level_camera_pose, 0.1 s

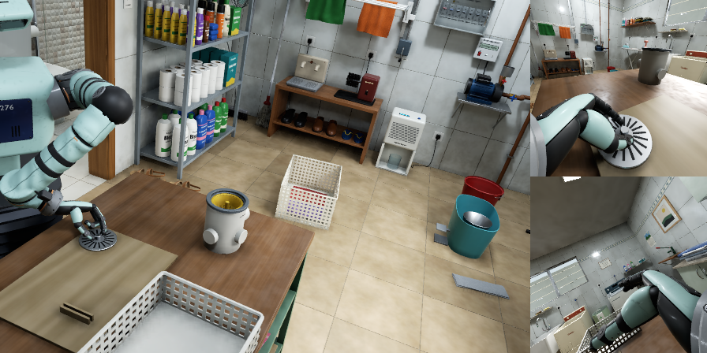R -567 449 597, 93 6 37, 37 -30 -88, 81, tips 13 -10 103, 18 89 104, 3 90 105. L -311 699 893, 63 67 -40, -54 0 -84, 11, tips 13 -22 104, 13 -56 105, 5 -37 62. Base. Camera 726, 8 47 88, 99 -16 0
R358612399593506537537470412081t500500500i500500500m500500500 L422675473563567460446500416011t500500500i500500500m500500500 B500500500

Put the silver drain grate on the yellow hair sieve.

L422675473563567460446500416012m500500499
